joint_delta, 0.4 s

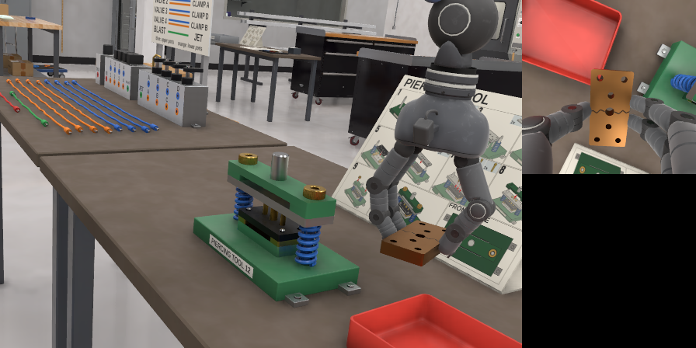R joints 118 37 -134 74 -70 28 4, 919 -451 110, 0 1 -100, -50 87 1, 49, tips 0 -35 176, 15 36 178, -15 36 178. Torso joints 673. Base. Camera 427 -1002 360, 41 87 -27, 91 -40 10

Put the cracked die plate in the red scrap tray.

R517563478494484492532485t500534487i500471492m500471492 B500500500
